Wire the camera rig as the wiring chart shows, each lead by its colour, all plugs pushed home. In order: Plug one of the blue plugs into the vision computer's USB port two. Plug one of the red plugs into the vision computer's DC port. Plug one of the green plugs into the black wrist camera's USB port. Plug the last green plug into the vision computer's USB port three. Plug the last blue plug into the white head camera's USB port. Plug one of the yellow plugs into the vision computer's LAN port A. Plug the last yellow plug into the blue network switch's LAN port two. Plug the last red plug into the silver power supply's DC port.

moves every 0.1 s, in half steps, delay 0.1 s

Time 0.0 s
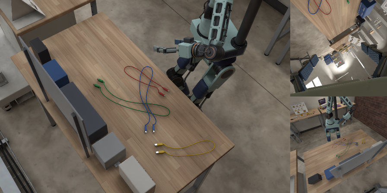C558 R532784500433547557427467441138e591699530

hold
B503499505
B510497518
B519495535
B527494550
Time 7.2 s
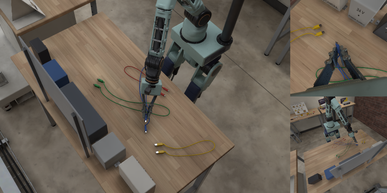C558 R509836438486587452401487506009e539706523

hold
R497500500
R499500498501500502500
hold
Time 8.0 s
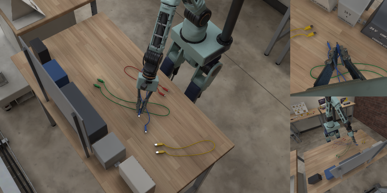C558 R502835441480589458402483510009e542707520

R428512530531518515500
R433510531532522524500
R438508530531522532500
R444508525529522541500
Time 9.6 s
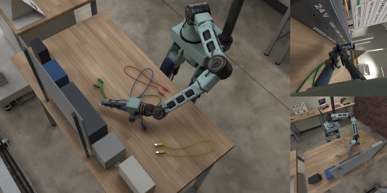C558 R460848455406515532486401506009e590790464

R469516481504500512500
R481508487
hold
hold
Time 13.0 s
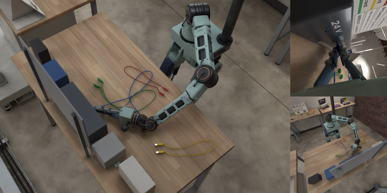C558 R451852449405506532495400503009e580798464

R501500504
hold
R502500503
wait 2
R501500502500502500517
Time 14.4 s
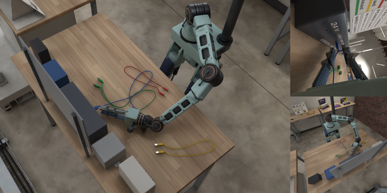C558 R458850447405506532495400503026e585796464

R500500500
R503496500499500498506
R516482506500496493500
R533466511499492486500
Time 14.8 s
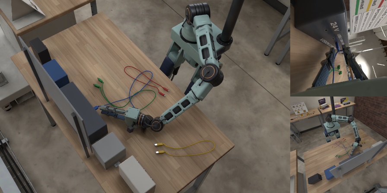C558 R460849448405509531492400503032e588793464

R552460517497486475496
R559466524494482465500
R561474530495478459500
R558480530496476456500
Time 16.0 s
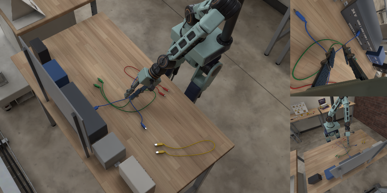C558 R492838463445582482419443485028e581712499

R514498509500488483500
R513500511498488484500
R513500511498488484500
R515500511500488483500
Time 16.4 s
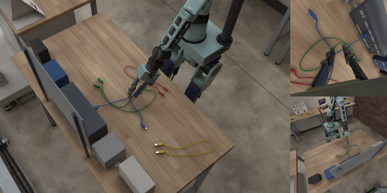C558 R496837465457588477415453477028e564704513

R515498511499488486500
R515500511499488486500
R519502509499486486500e445496557
R514502509498488484500e449500552
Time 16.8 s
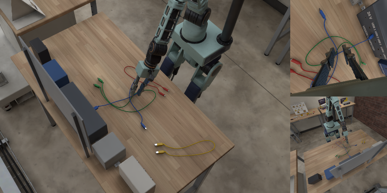C558 R499837467469591474413462469028e551701527

R517502510498486484500
R521502512500484483500
R525504514499482481500e448510557
R528504515498480480500e449512556
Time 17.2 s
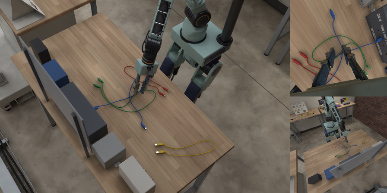C558 R504837470484594470413472459028e541702538

R533506515499476478500
R542506521499470474500
R557508528497464468500
R564510530494462467500
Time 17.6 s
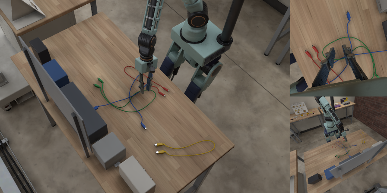C558 R514838474509594468420488441028e527707553

R567516531493462470500
R569524531496464474500
R564532528495470476500
R548542519497478482500
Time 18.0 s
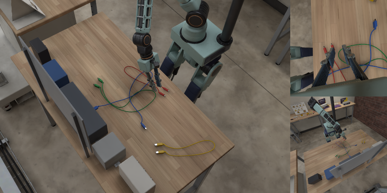C558 R529842481535588469437499423028e513719565

R529542513497486490500
R515524507499492496500
hold
hold
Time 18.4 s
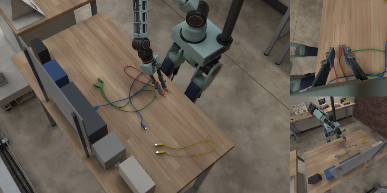C558 R533847482542586471442500418028e507725565

hold
R499514498
R499526496502502499500
R498534494
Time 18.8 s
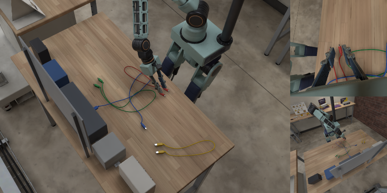C558 R532850482542586471442501419028e506727563

R498536497501502502500
R500530500
R500524500
R500514500
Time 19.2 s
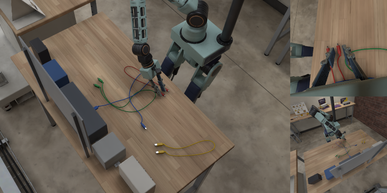C558 R532857481541586471441501419028e502730560

hold
hold
R500500500500500500472
hold
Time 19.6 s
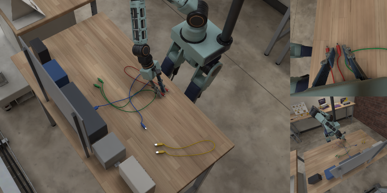C558 R532857481541586471441501419028e502731559

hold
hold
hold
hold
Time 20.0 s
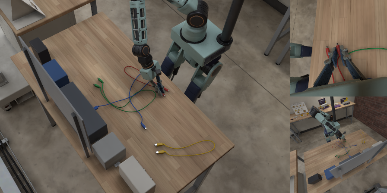C558 R532857481541586471441501419011e502731559

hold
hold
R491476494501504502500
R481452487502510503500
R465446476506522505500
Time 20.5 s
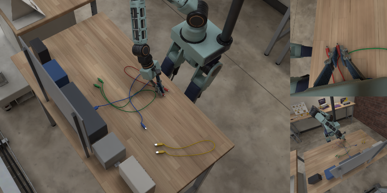C558 R531854481540587471439501421012e506726560

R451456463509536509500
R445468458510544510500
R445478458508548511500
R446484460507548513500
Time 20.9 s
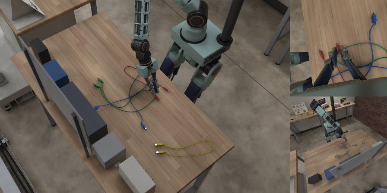C558 R521845473526591468420501440004e516716552

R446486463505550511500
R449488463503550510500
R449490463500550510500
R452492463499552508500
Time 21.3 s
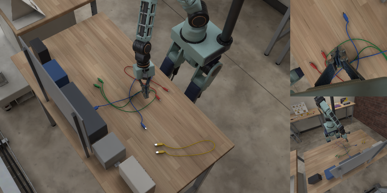C558 R509843465506594466404496474000e525709540

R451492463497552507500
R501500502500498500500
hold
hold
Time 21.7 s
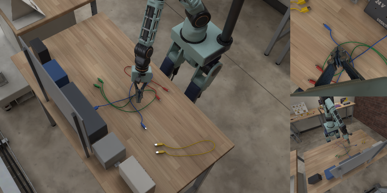C558 R505843462499594465401495489000e528709537

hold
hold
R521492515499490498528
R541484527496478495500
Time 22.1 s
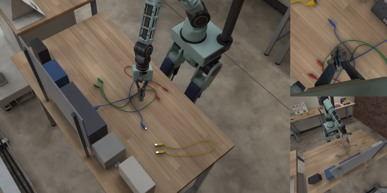C558 R506842462500594465401495487000e528708539

R556490536494464492500
R559504541492456489500
R561516540488452487500
R558522537487454485500
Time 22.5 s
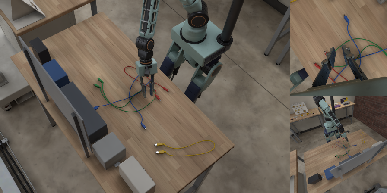C558 R518841470515591462408499461028e520712555

R549530531489464488500
R538534522491478491500
R521524512495490496500
hold
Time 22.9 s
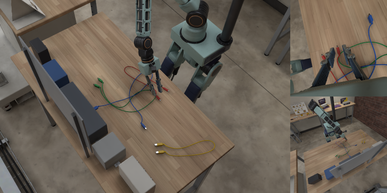C558 R527847476531586460419501441028e510722563

hold
hold
hold
R500512500
R500526500
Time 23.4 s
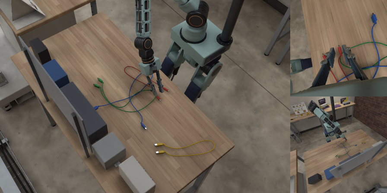C558 R527848476531586460420501441028e509722562

R499532498
R499534498
R500530500
R500524500
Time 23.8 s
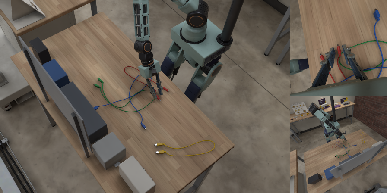C558 R527855476531586460420501441028e505727559

R500514500
hold
R501504502502500499500
R501504502502500499472
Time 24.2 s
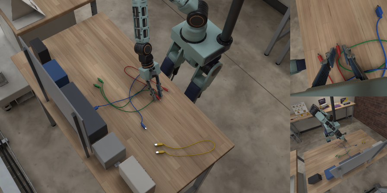C558 R527857476531586460420501441028e504728559

hold
hold
hold
R504502502
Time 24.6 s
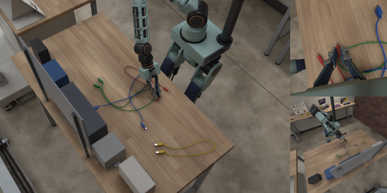C558 R527857476531586460419501441012e504728558

hold
hold
hold
R494476495500504500500
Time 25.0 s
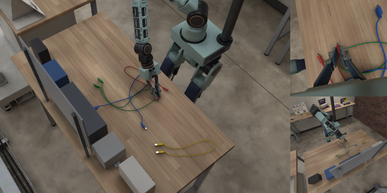C558 R527857476531586460419501441011e504728558

R482450488498512501500
R462444475495526504500
R447456464491540504500
R438468461491548504500
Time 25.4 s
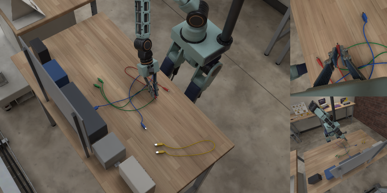C558 R519847471520586452410497457011e511720561

R439478460490550503500
R441484459490552503500
R439488460491552501500
R441490459493554500500
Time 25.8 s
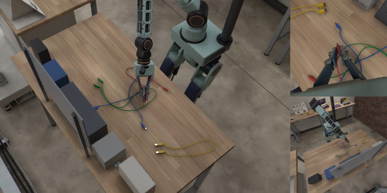C558 R506843462499582443400495494011e515716555

R441492459496554498500
R441492459498552497500
R441492459499552496500
R440496457503552493500
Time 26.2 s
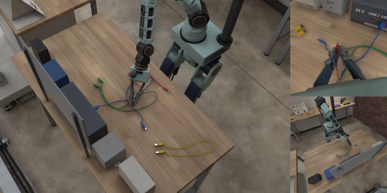C558 R493842453479582446406499534011e521713538

R440498457504550492500
R448500461504542495500
R455504466505534496500
R459508468505530496500
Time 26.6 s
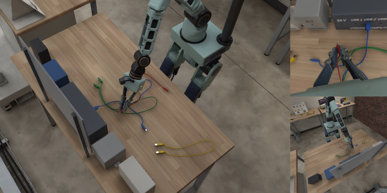C558 R481843445468585457422502562011e533713516

R457514464505530496500
R454520464506530495500
R458516462504522499500
R464512467504512502500e534546434
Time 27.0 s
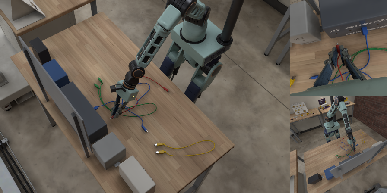C558 R472846436464587468436502577011e546721495

R476508483e515530462
hold
hold
hold
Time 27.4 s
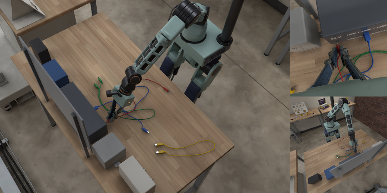C558 R469847434462587469438501578011e548725490

R495500496500502500500
R488500494
R488500494
R489500495497500500500
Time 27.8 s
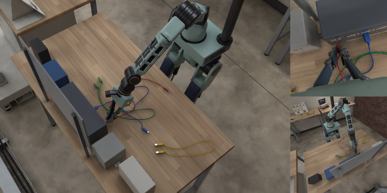C558 R467847433462587470439501579011e548726489

R490500493
R489498491500500500500
hold
hold
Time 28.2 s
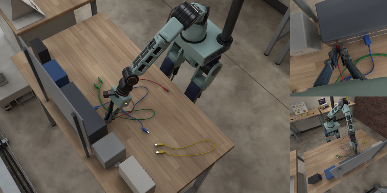C558 R465847432463588470439501579011e547728488

hold
R493500493
R489500491
R485500489
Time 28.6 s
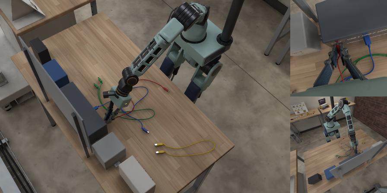C558 R465847432463588470439501579011e547728488

R483500487
R483498487
R489498491
R495498496
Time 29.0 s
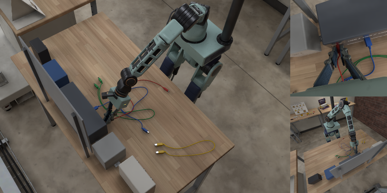C558 R464848431463588470439501579011e547729487

R501498502
R504498502
hold
hold
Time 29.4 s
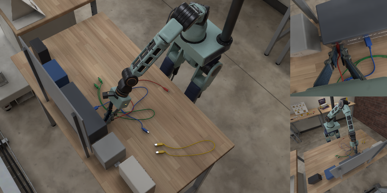C558 R464848431462587469439501579011e547728488

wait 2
R504498502500500500517
R504496502
R505490504
R506482505
R513470511
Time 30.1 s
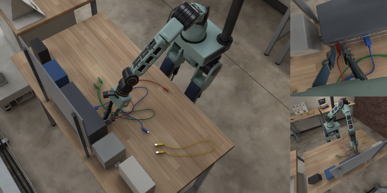C558 R465846432462587469439501579028e548726489

R515462514
R510474507
hold
R500502500
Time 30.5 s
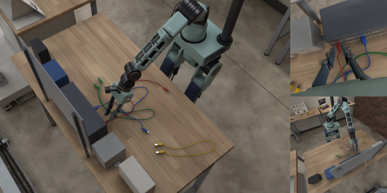C558 R468840434462587469439501579028e551723491

hold
R502496503500502500503
R503478515499508498500
R506458533498516494500
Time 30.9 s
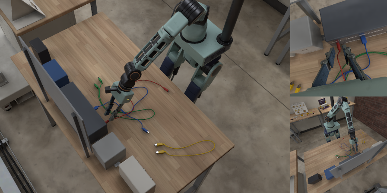C558 R468840434462587470440501580030e553721492

R502458558497526492495
R494474578499536491500
R485490585497544490500
R481500583499548491500
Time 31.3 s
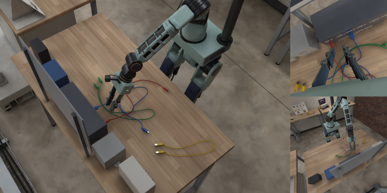C558 R467832448461589476459506591027e559717495

R477508581501550492500
R478512575503550493500e520532463
R475512572503550498500e518540457
R475512572504550499500e514546455
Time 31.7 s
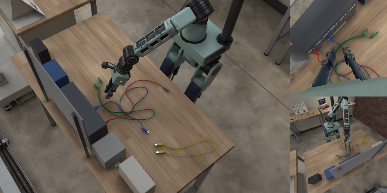C558 R463834465460591491496507600026e562722488

R475514572506550501500e509552454
R474516570507550503500e503560453
R474518573508550504500e498566452
R472522574509548506500e490572455
